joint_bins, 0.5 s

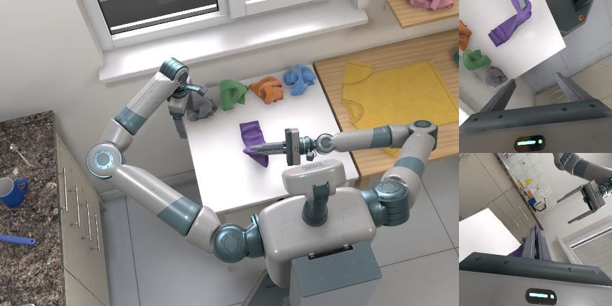R joints 58 43 -86 126 127 3 63, 481 76 950, 18 98 0, 62 -11 78, 5. L joints 115 48 -93 102 110 -102 122, 567 285 1099, 0 0 -100, -92 39 0, 110. Torso joints 635. Base. Camera -485 254 2536, 52 -5 -85, -22 -97 -8

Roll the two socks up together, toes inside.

137 127 116 128 93 136 92 10 128 128 128 128 128 128 128 219 128 128 128 128
